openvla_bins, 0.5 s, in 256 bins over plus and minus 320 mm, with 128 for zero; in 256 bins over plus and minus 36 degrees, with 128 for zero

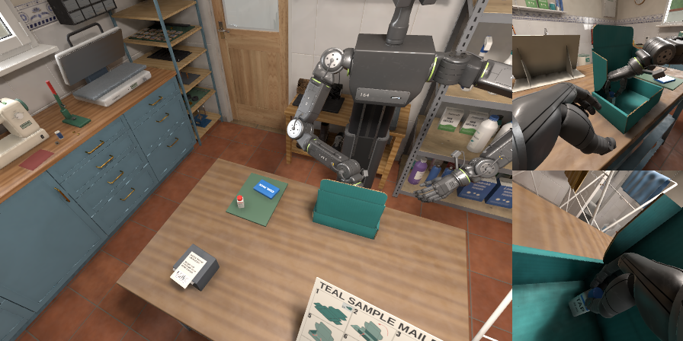R 424 181 1053, 15 80 59, 34 52 -79, 17, tips 13 25 104, 17 52 105, 3 57 106, -10 49 102, -23 50 92. L 623 71 1012, -48 26 84, 69 -47 55, 48, tips 13 -9 104, 18 -70 106, 3 -70 105, -10 -70 102, -23 -72 92. Base. Camera 1832, -9 -69 -71

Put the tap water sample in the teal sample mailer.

128 128 128 128 128 128 116 128 124 128 128 133 128 128 132 128 128 133 128 128 133 128 128 128 128 128 128 128 152 128 128 128 128 128 128 128 128 128 128 128 128 128 128 128 128 128 128
